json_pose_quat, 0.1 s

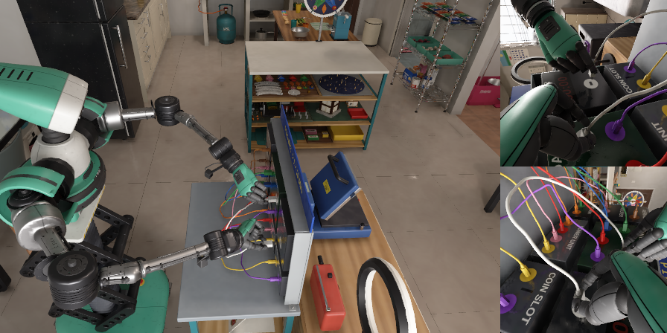R 661 -215 990, 77 2 -63, -2 100 0, 4, tips 15 35 125, 15 62 125, 6 45 63, -10 43 56, -22 42 51. L 672 -76 1048, 77 0 -64, 0 100 0, 5, tips 15 -31 125, 16 -59 126, 6 -44 74, -9 -40 66, -21 -39 59. Base. Camera 566 -889 1840, 5 78 -62, 100 -6 2
{"right": {"position": [0.661, -0.215, 0.990], "rotation": [0.429, -0.009, 0.903, 0.004], "gripper": 0.004, "thumb": [0.015, 0.035, 0.125], "index": [0.015, 0.062, 0.125], "middle": [0.006, 0.045, 0.063], "ring": [-0.010, 0.043, 0.056], "little": [-0.022, 0.042, 0.051]}, "left": {"position": [0.672, -0.076, 1.048], "rotation": [0.423, -0.002, 0.906, 0.001], "gripper": 0.005, "thumb": [0.015, -0.031, 0.125], "index": [0.016, -0.059, 0.126], "middle": [0.006, -0.044, 0.074], "ring": [-0.009, -0.040, 0.066], "little": [-0.021, -0.039, 0.059]}, "base": [0.000, 0.000, 0.000]}

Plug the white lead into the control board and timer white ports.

{"right": {"gripper": 0.000, "thumb": [0.016, 0.048, 0.121], "index": [0.017, 0.048, 0.121], "ring": [-0.010, 0.043, 0.055], "little": [-0.021, 0.041, 0.052]}, "left": {"position": [0.673, -0.076, 1.047], "rotation": [0.423, -0.001, 0.906, 0.001], "gripper": 0.002, "thumb": [0.016, -0.031, 0.124], "index": [0.017, -0.053, 0.126]}}
